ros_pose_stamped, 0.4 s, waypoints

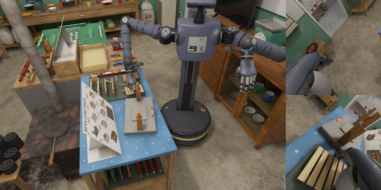R 285 -458 31, 1 -5 -100, 92 38 -1, 93, tips 15 -7 124, 24 100 125, 6 101 126, -10 41 59, -22 41 53. L 520 200 296, 0 0 -100, -100 0 0, 96, tips 15 12 123, 21 -106 124, 4 -106 125, -13 -107 122, -28 -104 102. Base. Camera 1399 -194 957, -74 -13 -65, -13 99 -5
right_pose: {position: {x: 0.2845, y: -0.4578, z: 0.0310}, orientation: {x: 0.554, y: 0.832, z: -0.019, w: 0.018}}
right_gripper: {position: 0.0929}
right_thumb: {thumb_x: 0.0150, thumb_y: -0.0074, thumb_z: 0.1241}
right_index: {index_x: 0.0240, index_y: 0.1005, index_z: 0.1249}
right_middle: {middle_x: 0.0059, middle_y: 0.1006, middle_z: 0.1257}
right_ring: {ring_x: -0.0096, ring_y: 0.0415, ring_z: 0.0586}
right_little: {little_x: -0.0217, little_y: 0.0409, little_z: 0.0532}
left_pose: {position: {x: 0.5198, y: 0.1996, z: 0.2965}, orientation: {x: 0.707, y: -0.707, z: -0.001, w: 0.000}}
left_gripper: {position: 0.0960}
left_thumb: {thumb_x: 0.0151, thumb_y: 0.0120, thumb_z: 0.1231}
left_index: {index_x: 0.0211, index_y: -0.1057, index_z: 0.1242}
left_middle: {middle_x: 0.0040, middle_y: -0.1062, middle_z: 0.1253}
left_ring: {ring_x: -0.0125, ring_y: -0.1069, ring_z: 0.1216}
left_little: {little_x: -0.0281, little_y: -0.1044, little_z: 0.1022}
base: {forward: 0.0000, left: 0.0000, turn_left: 0.000}

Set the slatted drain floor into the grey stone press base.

right_pose: {position: {x: 0.3069, y: -0.4750, z: 0.0810}, orientation: {x: 0.498, y: 0.867, z: -0.018, w: 0.018}}
right_gripper: {position: 0.0783}
right_thumb: {thumb_x: 0.0149, thumb_y: 0.0003, thumb_z: 0.1254}
right_index: {index_x: 0.0238, index_y: 0.0948, index_z: 0.1268}
right_middle: {middle_x: 0.0059, middle_y: 0.0988, middle_z: 0.1261}
right_ring: {ring_x: -0.0098, ring_y: 0.0410, ring_z: 0.0591}
right_little: {little_x: -0.0210, little_y: 0.0400, little_z: 0.0537}
left_pose: {position: {x: 0.5199, y: 0.1994, z: 0.2964}, orientation: {x: 0.707, y: -0.707, z: 0.000, w: 0.000}}
